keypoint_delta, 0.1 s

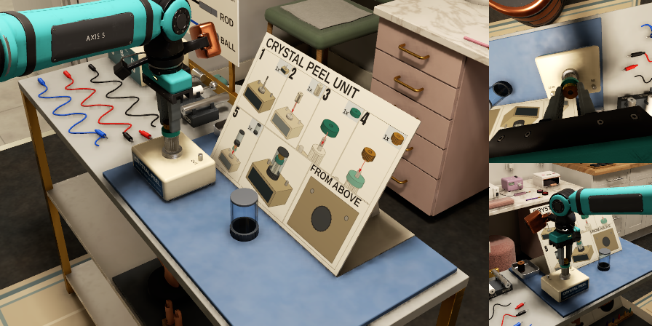R -150 675 1094, -1 100 0, -60 0 80, 25. Camera 820, 0 58 82, 100 0 0

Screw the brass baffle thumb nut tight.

R499500500477500515528500484
